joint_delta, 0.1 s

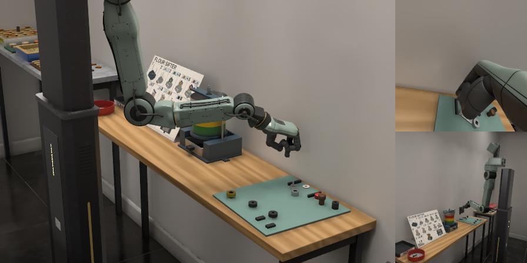R joints 34 2 96 16 -51 -13, 575 -251 110, 23 1 -97, 89 -40 21, 0, tips 28 53 96, 23 57 149, 8 53 89, -14 48 80. Torso joints 766. Base. Camera -798 -1855 966, 50 79 -35, 85 -53 0

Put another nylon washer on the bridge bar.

R557533397645563317500t500501500i500501500m500500500r500500500 B500500500
